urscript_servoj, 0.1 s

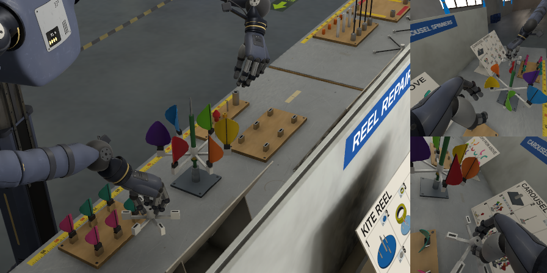R joints 41 61 -82 117 23 -41 48, 424 -192 124, 1 0 -100, 87 50 1, 15, tips 15 31 124, 24 60 125, 6 61 125, -10 42 57, -22 41 52. L joints 74 57 -87 77 128 -63 -42, 532 261 271, -35 -25 -90, -57 82 -1, 33, tips 15 -22 124, 24 -71 125, 7 -71 126, -10 -40 66, -21 -40 59. Torso joints 785. Base. Camera 983 -1290 1139, -29 78 -55, 95 31 -5
servoj([0.7145, 1.0641, -1.4299, 2.0506, 0.4021, -0.7229, 0.8444]) # right
rq_move(216) # right
set_thumb([0.015, 0.031, 0.124]) # right
set_index([0.024, 0.060, 0.125]) # right
set_middle([0.006, 0.061, 0.125]) # right
set_ring([-0.010, 0.042, 0.057]) # right
set_little([-0.022, 0.041, 0.052]) # right
servoj([1.2851, 0.9883, -1.5195, 1.3365, 2.2361, -1.0987, -0.7322]) # left
rq_move(167) # left
set_thumb([0.015, -0.022, 0.124]) # left
set_index([0.024, -0.071, 0.125]) # left
set_middle([0.007, -0.071, 0.126]) # left
set_ring([-0.010, -0.040, 0.066]) # left
set_little([-0.021, -0.040, 0.059]) # left
set_torso([0.785])
set_base([0.000, 0.000, 0.0000])

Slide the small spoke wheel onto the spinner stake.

servoj([0.7959, 1.0662, -1.3969, 2.1638, 0.5052, -0.8594, 0.8250]) # right
rq_move(254) # right
set_thumb([0.016, 0.042, 0.121]) # right
set_index([0.023, 0.055, 0.123]) # right
set_middle([0.006, 0.056, 0.123]) # right
set_little([-0.021, 0.041, 0.052]) # right
servoj([1.2847, 0.9885, -1.5191, 1.3362, 2.2367, -1.0984, -0.7331]) # left
set_middle([0.007, -0.070, 0.126]) # left
set_base([0.000, 0.000, -0.0002])
